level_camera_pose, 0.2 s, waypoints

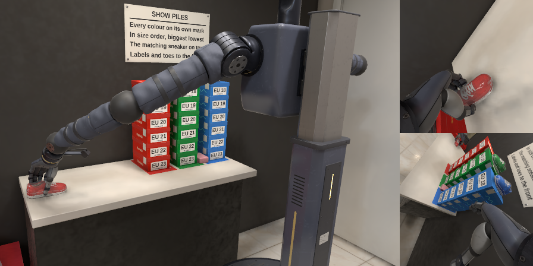R 302 185 1618, -3 93 37, -98 5 -20, 96, tips 15 -25 116, 21 118 116, 4 120 117, -12 120 113, -28 115 94. L -544 484 1076, -23 96 -15, 56 0 -83, 43, tips 16 -18 124, 21 -77 125, 4 -76 125, -13 -73 122, -27 -73 109. Base. Camera 508, 1 23 97, 100 -4 0
R576546654497593537402505480096t500500500i500500500m500500500r500500500l500500500 L364621519477596485556500417043t500500500i500500500m500500500r500500500l500500500 B500500500

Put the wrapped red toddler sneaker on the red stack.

Rt499500500m500500501r500499501l500501499 L364620519477596485556500417029t500486498i500508499m500503499r500503499
